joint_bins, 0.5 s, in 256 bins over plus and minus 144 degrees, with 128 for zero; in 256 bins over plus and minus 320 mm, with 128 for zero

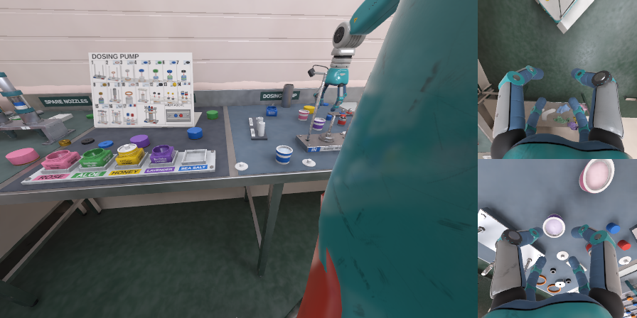R joints 44 108 -95 68 -46 55 -89, 213 -777 98, 0 0 -100, -73 -68 0, 60, tips 0 -37 123, 36 0 123, 0 36 123, -36 0 123. L joints 73 64 -76 132 -97 82 -97, 334 217 137, 1 0 -100, -100 1 -1, 59, tips 0 36 123, 36 0 123, 0 -36 123, -36 0 123. Torso joints 486. Base. Head -54 34. Camera 128 -72 275, 48 -67 -57, -81 -58 0

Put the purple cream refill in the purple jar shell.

128 128 128 128 128 128 128 121 128 128 128 128 128 128 128 128 128 128 128 128 128 128 128 128 128 128 128 121 128 128 128 128 128 128 128 128 128 128 128 128 128 128 128 128 128 128
